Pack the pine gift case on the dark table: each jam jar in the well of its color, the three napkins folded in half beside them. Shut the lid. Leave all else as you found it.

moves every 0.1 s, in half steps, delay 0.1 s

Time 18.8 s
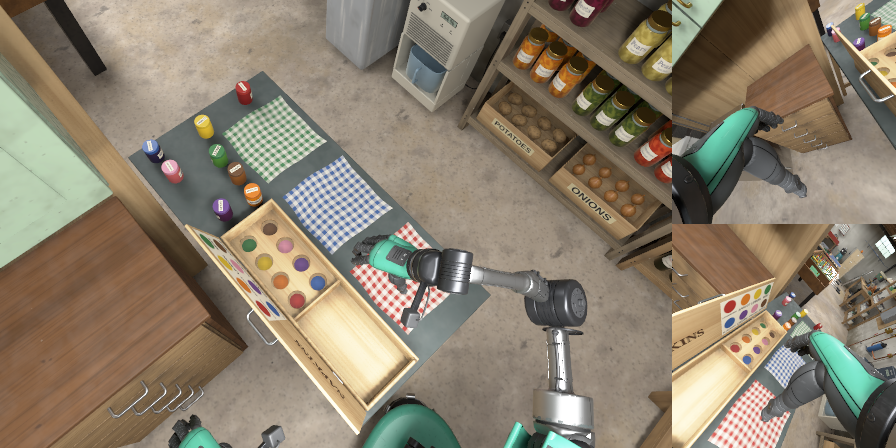C568 R528719310500600500417500556096t515488623i521606624m504606625r487607622l472604602e619718296 L452725232500600499582500443096t515512623i521394624m504394625r487393622l472396602e479719145

hold
B500499500
B499495500
B498491500
R504500502 L504498502 B497486500
B497481500
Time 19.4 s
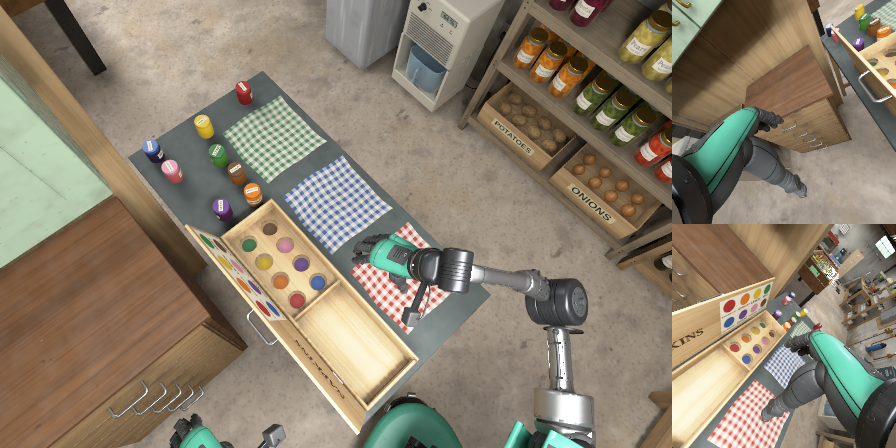C568 R529719311501600500417500556096t515488623i521606624m504606625r487607622l472604602e620718298 L453725233500600500582500443096t515512623i521394624m504394625r487393622l472396602e481719146

B496476500
B495473500
B494469500
B493465500
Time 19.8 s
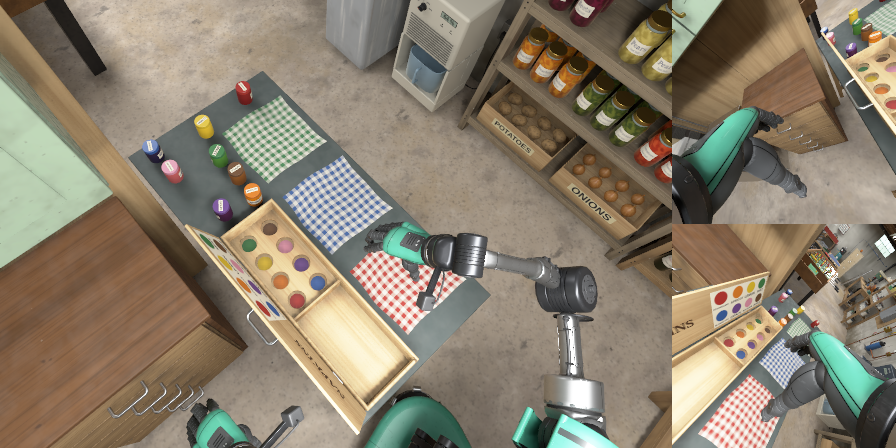C568 R536719318501600500417500556096t515488623i521606624m504606625r487607622l472604602e627718304 L460725240500600499582500443096t515512623i521394624m504394625r487393622l472396602e487719153

B492461501
B492457501
B492454500
B491452500
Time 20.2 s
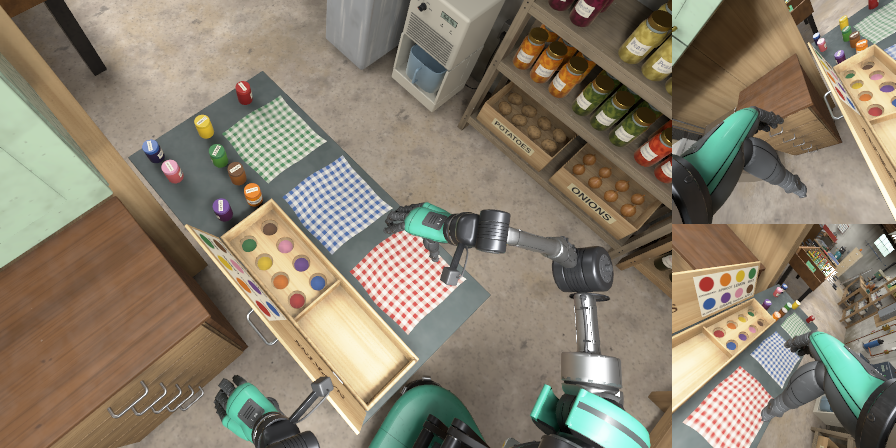C568 R546719328501600500417500556096t515488623i521606624m504606625r487607622l472604602e639718316 L470725249500600500583500444096t515512623i521394624m504394625r487393622l472396602e499719164

B490450500
B490447500
B490445500
B489444501
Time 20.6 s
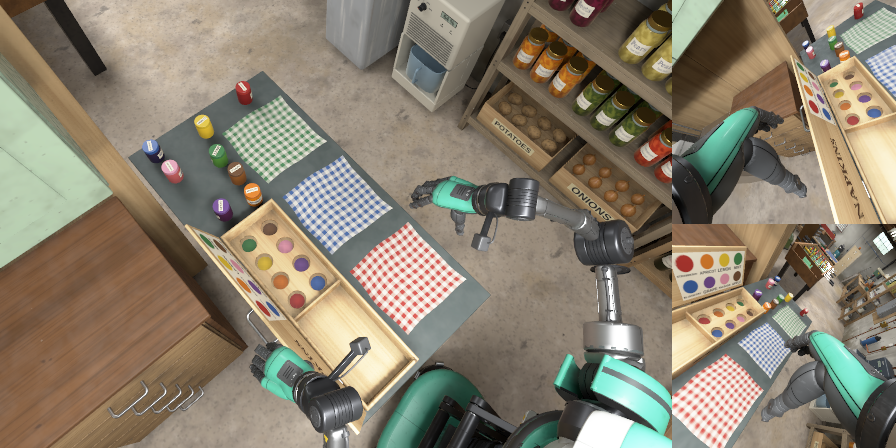C568 R563719345501600500417500556096t515488623i521606624m504606625r487607622l472604602e654718332 L487725267500600500582500443096t515512623i521394624m504394625r487393622l472396602e515719180

B489443501
B489443500
B489443500
B489443500
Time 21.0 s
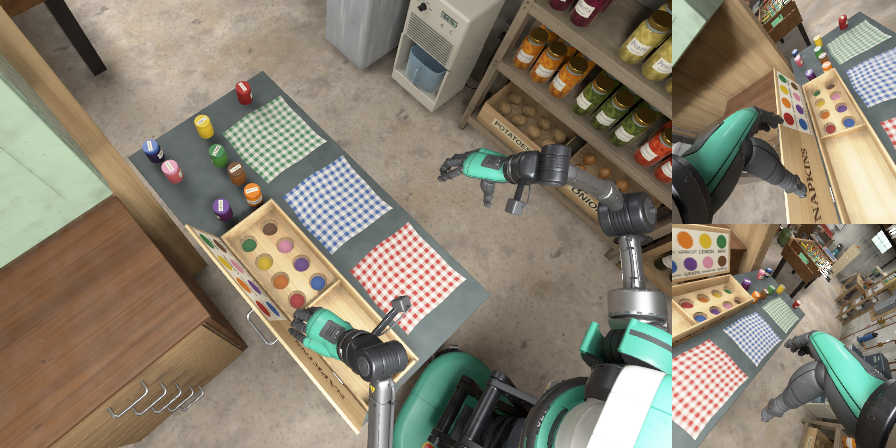C568 R579719360500600500417500556096t515488623i521606624m504606625r487607622l472604602e672718349 L502725282500600499583500444096t515512623i521394624m504394625r487393622l472396602e532719197

B490443500
B490444500
B490445501
B490447501
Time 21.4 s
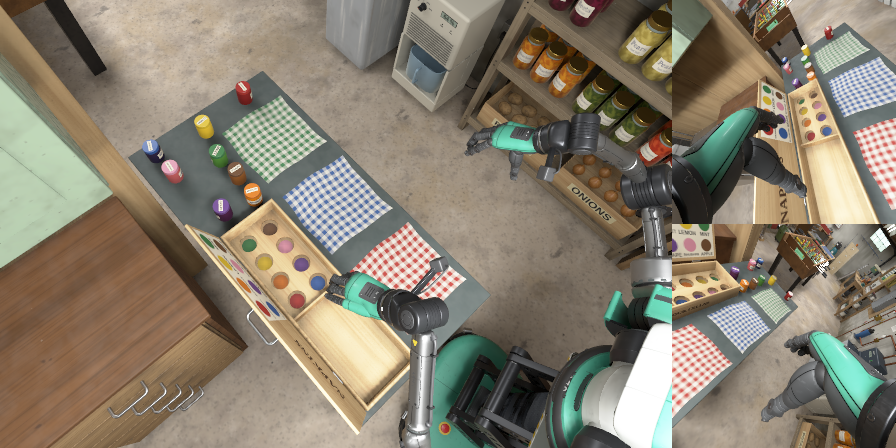C568 R598719380500600500417500556096t515488623i521606624m504606625r487607622l472604602e689718366 L522725302500600499583500444096t515512623i521394624m504394625r487393622l472396602e550719214

B490450500
B490452500
B491455500
B492458500
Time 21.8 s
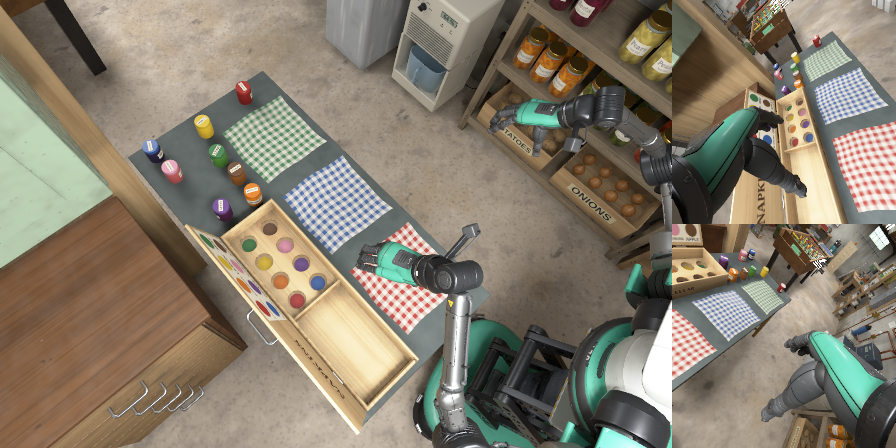C568 R614719395500600500417500556096t515488623i521606624m504606625r487607622l472604602e705718382 L538725317500600499583500444096t515512623i521394624m504394625r487393622l472396602e566719230

B493461500
B494464500
B494469500
B495473500
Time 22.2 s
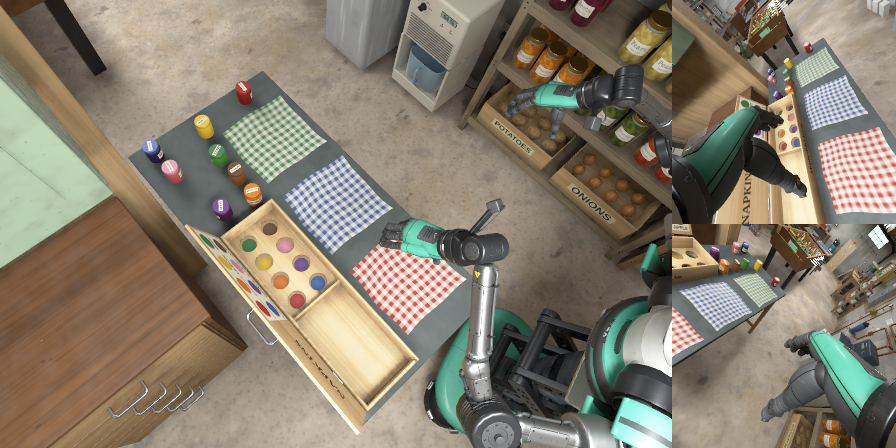C568 R625719406500600500417500556096t515488623i521606624m504606625r487607622l472604602e717718394 L549725328500600499583500444096t515512623i521394624m504394625r487393622l472396602e578719242

B496477501
B497482501
B497486500
B498491499
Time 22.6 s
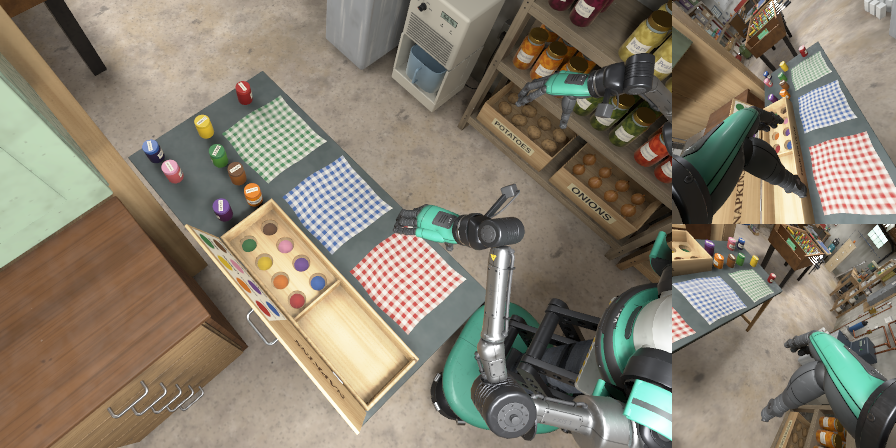C568 R633719414500600500417500556096t515488623i521606624m504606625r487607622l472604602e724718402 L557725336500600499583500444096t515512623i521394624m504394625r487393622l472396602e585719249

B499495500
hold
hold
hold
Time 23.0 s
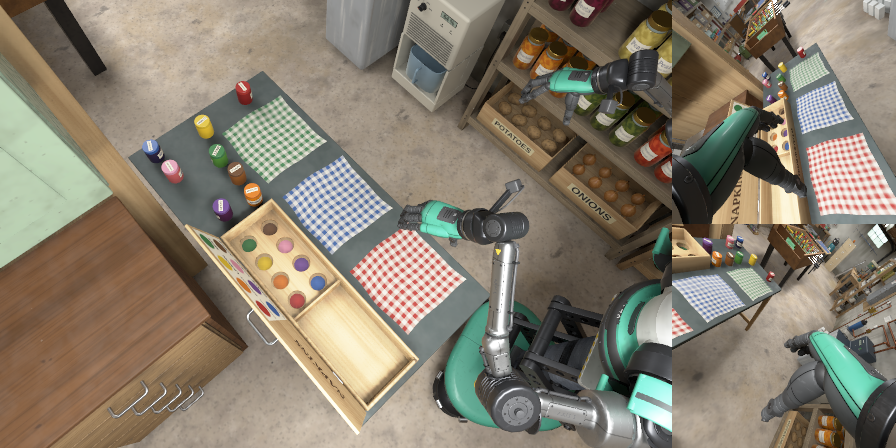C568 R635719417500600500417500556096t515488623i521606624m504606625r487607622l472604602e726718404 L559725338500600499583500444096t515512623i521394624m504394625r487393622l472396602e587719251

hold
hold
B500499501
B500495506
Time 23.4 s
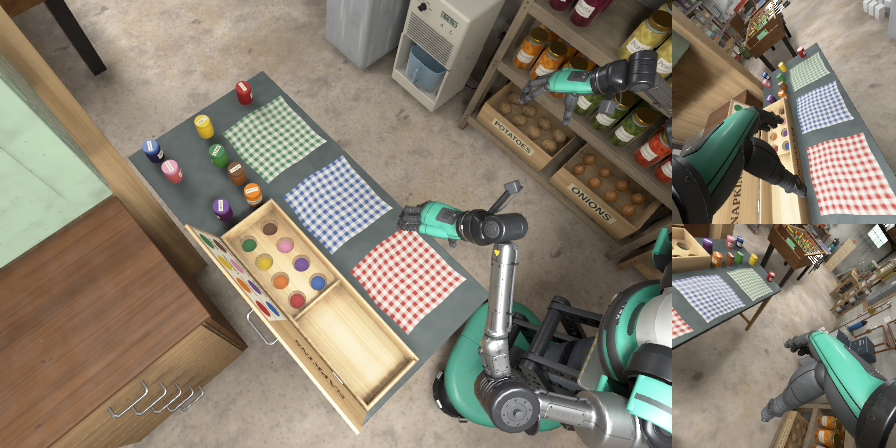C568 R635719416500600500417500556096t515488623i521606624m504606625r487607622l472604602e726718403 L559725338500600499583500444096t515512623i521394624m504394625r487393622l472396602e587719251

B500488516
B500479527
B500471536
B500464544
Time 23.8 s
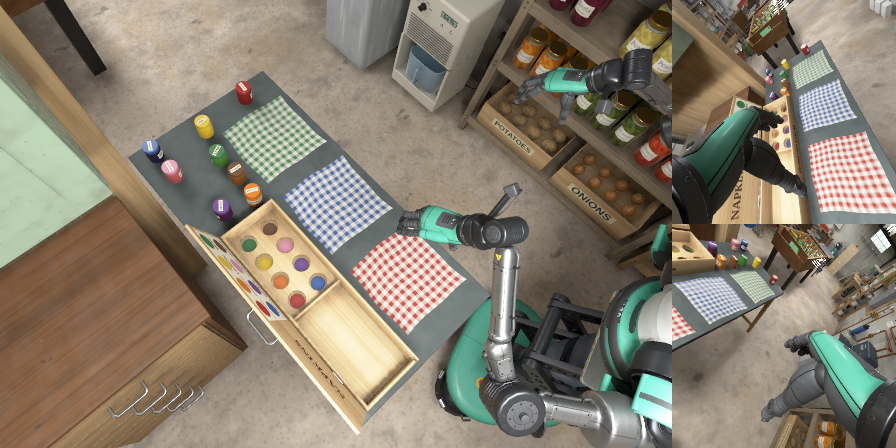C568 R632719416501600500415500553096t515488623i521606624m504606625r487607622l472604602e723718408 L558725336500600500584500446096t515512623i521394624m504394625r487393622l472396602e591719250

B500458552
B500452560
B501448565
B502445569
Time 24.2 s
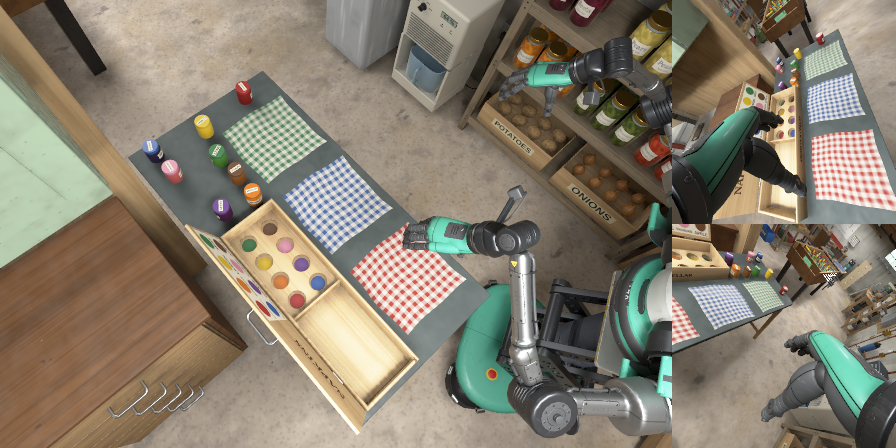C568 R621719421500600500408500539096t515488623i521606624m504606625r487607622l472604602e713718425 L562725329500600500592500461096t515512623i521394624m504394625r487393622l472396602e606719249

B502443572
B502441574
B502441574
B502443572
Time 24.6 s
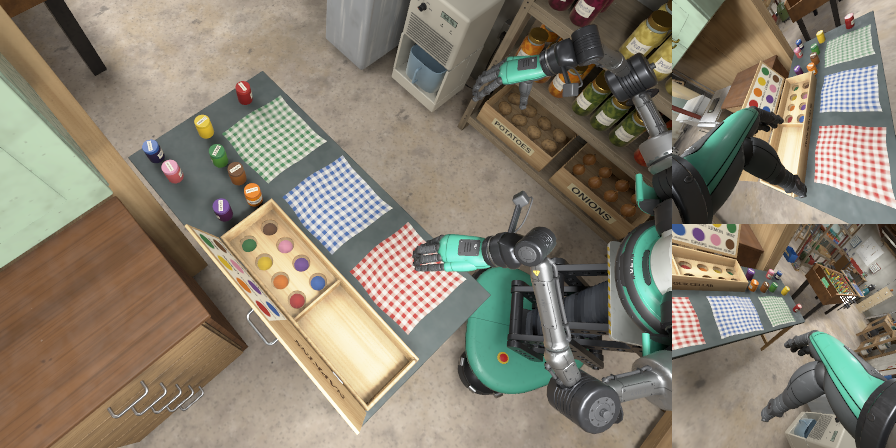C568 R607719422500600500402500521096t515488623i521606624m504606625r487607622l472604602e694718446 L566725321500600500598500478096t515512623i521394624m504394625r487393622l472396602e626719251

B501445569
B501449565
B501453559
B501459552
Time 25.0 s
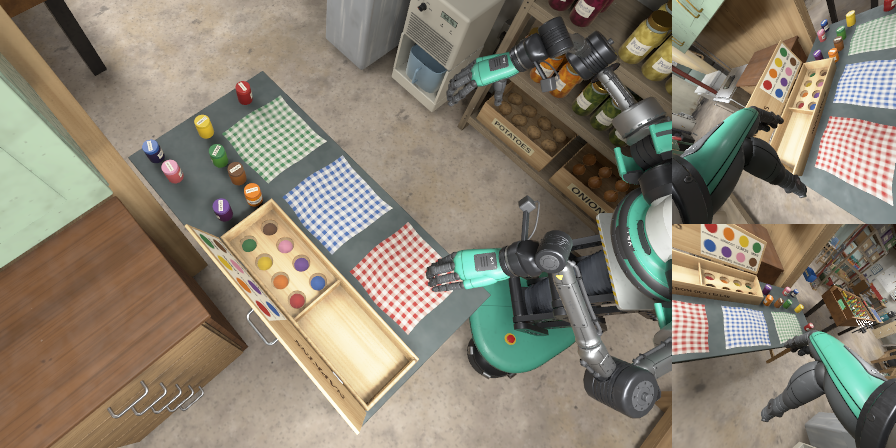C568 R590719421500600500400500498096t515488623i521606624m504606625r487607622l472604602e671718462 L573725313500600500600500502096t515512623i521394624m504394625r487393622l472396602e646719257

B500465544
B500472536
B499479526
B499487516
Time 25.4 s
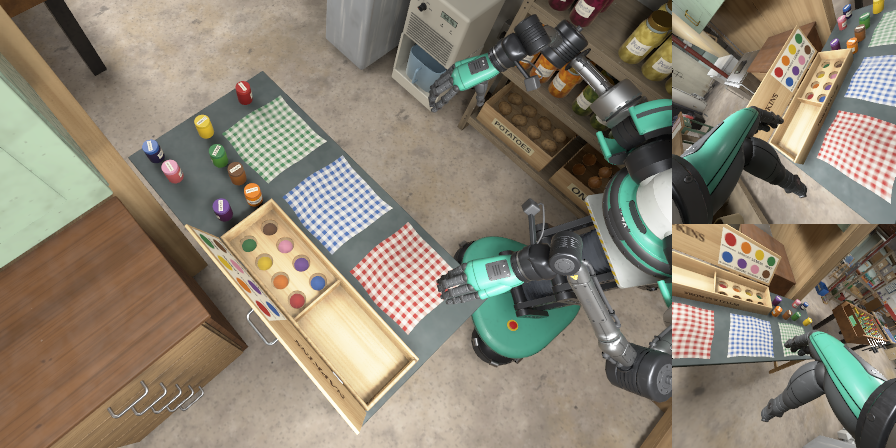C568 R581720419500600500401500485096t515488623i521606624m504606625r487607622l472604602e655718470 L577725309500600500599500514096t515512623i521394624m504394625r487393622l472396602e657719264

B500494507
B501494506
B503488512
B504478522
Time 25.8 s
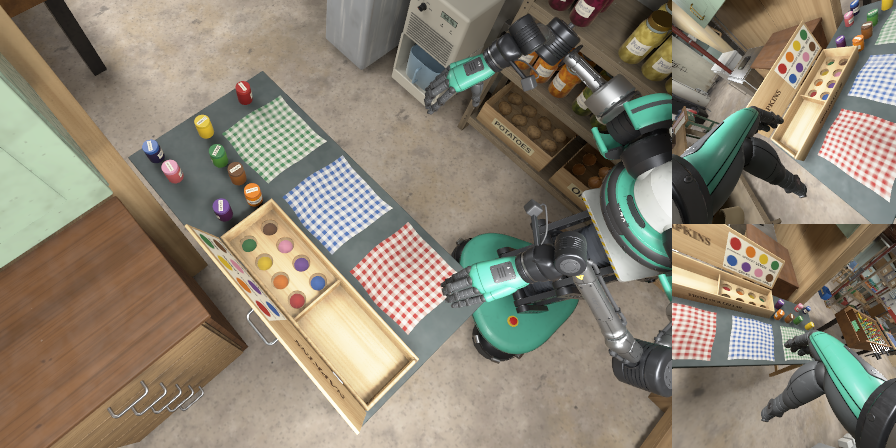C568 R578719417500600500402500481096t515488623i521606624m504606625r487607622l472604602e651718472 L579725308500600500598500519096t515512623i521394624m504394625r487393622l472396602e660719266

B506469531
B508461539
B511454547
B512448553
